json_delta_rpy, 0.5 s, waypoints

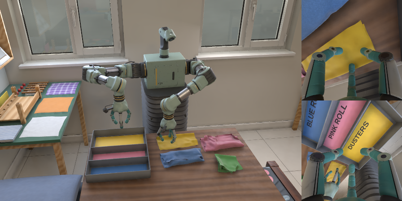R 495 -337 188, 0 0 -100, -100 1 0, 50, tips 0 -33 146, 29 16 147, -28 17 147. L 480 -61 36, 0 0 -100, -1 -100 0, 51, tips 0 33 147, 29 -17 147, -29 -16 147. Base. Camera 1727 -331 973, -88 12 -47, 14 99 -2

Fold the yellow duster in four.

{"right": {"position": {"x": 0.2, "y": -0.1, "z": -0.2}, "thumb": {"thumb_x": 0.0, "thumb_y": -0.1, "thumb_z": 0.0}, "index": {"index_x": 0.3, "index_y": 0.3, "index_z": -0.1}, "middle": {"middle_x": -0.1, "middle_y": 0.1, "middle_z": -0.1}}, "left": {"position": {"x": 2.8, "y": -42.7, "z": 8.1}, "grip": 0.35, "thumb": {"thumb_x": 0.0, "thumb_y": -0.6, "thumb_z": -0.1}, "index": {"index_x": -0.3, "index_y": 0.5, "index_z": 0.1}, "middle": {"middle_x": 0.2, "middle_y": 0.4, "middle_z": 0.1}}, "base": {"forward": 0.0, "left": 0.1, "turn_left": 0.0}}
